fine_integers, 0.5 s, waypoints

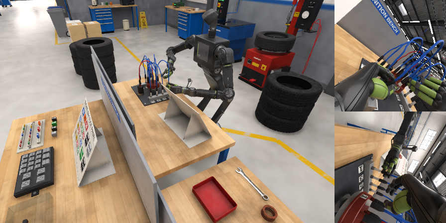R 455 -74 992, 91 13 -39, -15 99 -2, 18, tips 15 30 124, 24 63 125, 7 63 125, -10 40 66, -21 39 59. L 448 22 950, 12 -99 -4, -99 -11 -7, 5, tips 21 -41 123, 26 -60 126, 4 -61 127, -10 -43 56, -22 -42 51. Base. Camera 1115 1297 1708, -37 -72 -59, -89 46 0
45525,-7366,99154,-1607,19704,766,1819,1495,3009,12447,2370,6314,12530,663,6342,12531,-1001,4021,6612,-2134,3882,5942,44788,2201,95044,12928,-12408,13258,492,2102,-4071,12291,2627,-5977,12626,412,-6149,12670,-1018,-4338,5585,-2192,-4165,5124,0,0,0

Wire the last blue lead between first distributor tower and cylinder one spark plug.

45533,-7341,99156,-1615,19711,755,1818,1451,2975,12464,2367,6309,12530,702,6373,12549,-1004,4025,6629,-2115,3886,6004,44585,2285,93306,13104,-12365,13030,0,2202,-7971,9791,1878,-3293,11328,412,-3449,11170,-1049,-4283,5596,-2122,-4077,5208,3,2,1
